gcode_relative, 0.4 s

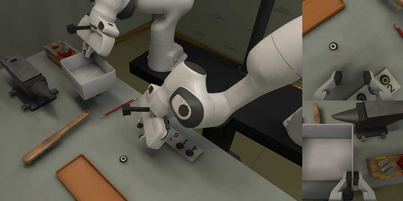R 461 -406 172, 59 -13 -80, -22 -98 0, 3. L 543 -58 63, 41 -35 -84, -65 -76 0, 42. Camera 939 324 729, -55 -47 -69, -65 76 0

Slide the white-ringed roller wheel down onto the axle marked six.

T1 G91 G1 X0.0 Y0.1 Z0.0 A0.0 B0.0 C0.0 S0.0
T2 G91 G1 X66.2 Y8.7 Z-12.9 A-1.1 B-1.2 C5.5 S41.6
